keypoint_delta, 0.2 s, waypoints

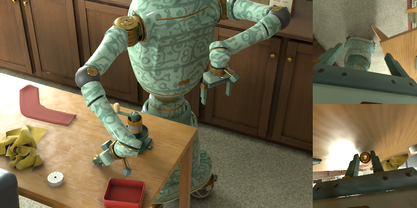R -228 1249 1369, -59 68 43, -59 -1 -81, 29. L 232 1129 1603, 0 100 1, -87 0 -49, 110. Camera 1268, -1 59 81, 100 1 0

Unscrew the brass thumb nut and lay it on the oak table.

R499502500509501511494501490 L500499502501499496500500498
